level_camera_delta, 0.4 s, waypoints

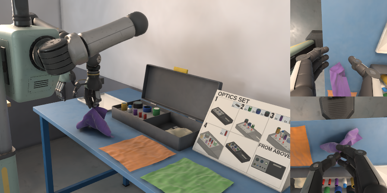R -243 495 1412, 0 100 0, -68 0 73, 0, tips 0 -4 142, 23 2 144, 0 11 147, -23 2 144. L -412 506 1581, 0 100 -1, 76 0 65, 52, tips 0 35 145, 23 -34 147, 0 -34 147, -23 -34 147. Base. Camera 647, 1 30 95, 100 -2 0

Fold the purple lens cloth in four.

R500501500500500500500t500505498i500500500m500492497r500500500 L500500500500500500501t500500500i500500500m500500500r500500500 B500501500
